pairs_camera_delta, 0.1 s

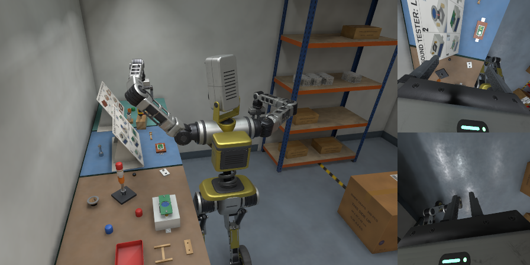R 415 -74 1927, -2 88 48, 98 -8 19, 25. L -334 -187 1526, -2 87 49, 98 -9 18, 110. Base. Camera 991, 2 -87 -49

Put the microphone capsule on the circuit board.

R: position x=+0 y=+0 z=+1 rotation rx=-0.1 ry=+0.0 rz=+0.0 | L: position x=+0 y=+0 z=+1 rotation rx=-0.1 ry=+0.0 rz=+0.0 | base forward=+49 left=+0 turn_left=-0.1
